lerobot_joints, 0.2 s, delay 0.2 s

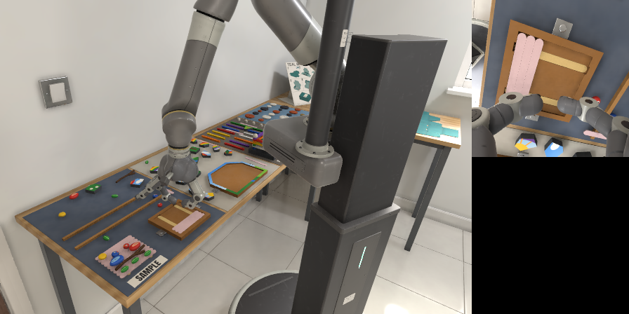R joints -70 38 2 123 -14 19 32, 200 419 853, 3 3 -100, 71 70 4, 17, tips 0 -21 158, 30 122 160, 0 19 160, -30 124 157. Torso joints 827. Base. Camera -552 644 1414, 78 -43 -45, -46 -88 4
{"j1.pos": -70.4, "j2.pos": 38.5, "j3.pos": 2.1, "j4.pos": 123.4, "j5.pos": -14.2, "j6.pos": 18.7, "j7.pos": 32.0, "grip.pos": 11, "thumb_x.pos": 0.0, "thumb_y.pos": -21.3, "thumb_z.pos": 158.0, "index_x.pos": 30.3, "index_y.pos": 121.7, "index_z.pos": 159.7, "middle_x.pos": 0.0, "middle_y.pos": 18.8, "middle_z.pos": 160.1, "ring_x.pos": -30.3, "ring_y.pos": 124.4, "ring_z.pos": 157.1, "t1.pos": 826.7, "forward.pos": 0.0, "left.pos": 0.0, "turn_left.pos": 0.0}

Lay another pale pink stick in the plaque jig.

{"j1.pos": -50.6, "j2.pos": 40.5, "j3.pos": 13.3, "j4.pos": 118.2, "j5.pos": -28.1, "j6.pos": 23.9, "j7.pos": -1.8, "grip.pos": 12, "thumb_x.pos": 0.0, "thumb_y.pos": -22.0, "thumb_z.pos": 157.9, "index_x.pos": 30.3, "index_y.pos": 125.7, "index_z.pos": 155.7, "middle_x.pos": 0.0, "middle_y.pos": 19.3, "middle_z.pos": 160.1, "ring_x.pos": -30.3, "ring_y.pos": 124.4, "ring_z.pos": 157.2, "t1.pos": 826.7, "forward.pos": 0.0, "left.pos": 0.0, "turn_left.pos": 0.0}
